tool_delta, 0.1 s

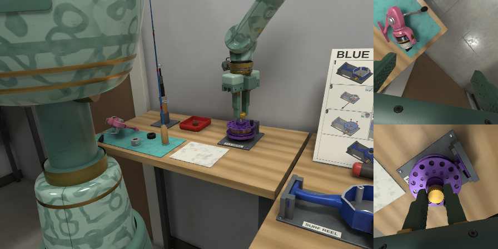R 147 264 796, -1 100 0, 81 1 58, 24. L -360 151 910, 0 100 0, -100 0 -1, 110. Base. Camera 355, -2 34 94, 100 7 0

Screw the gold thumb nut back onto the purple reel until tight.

R500499507500500500476 L500500500 B500500500
